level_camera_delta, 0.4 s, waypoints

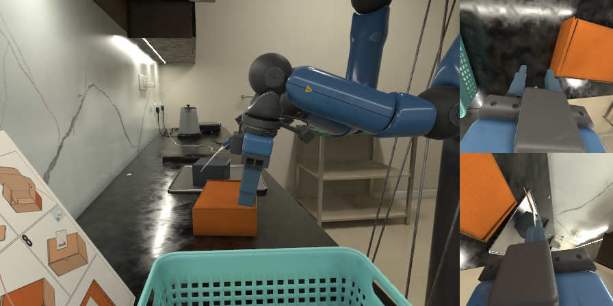R -4 130 841, -71 50 50, -56 -83 4, 0. L 30 187 572, -18 98 11, 8 -10 99, 40. Base. Camera 1167, 0 18 98, 100 1 0

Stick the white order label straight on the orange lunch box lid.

R508501423499497496499 L500500500 B500500500
